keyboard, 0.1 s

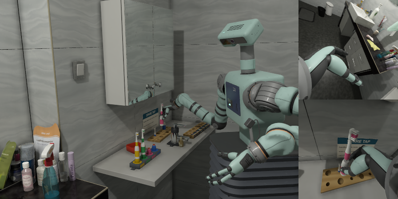R 75 492 1821, -51 82 -27, -47 0 88, 10, tips 13 23 104, 13 55 105, 5 37 54. L 192 366 775, -66 37 66, 49 -45 74, 81, tips 13 10 103, 18 -89 104, 3 -89 105. Base. Camera 1401, 0 19 98, 100 3 0

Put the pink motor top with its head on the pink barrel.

R> a5 r6 s23 e3 x10
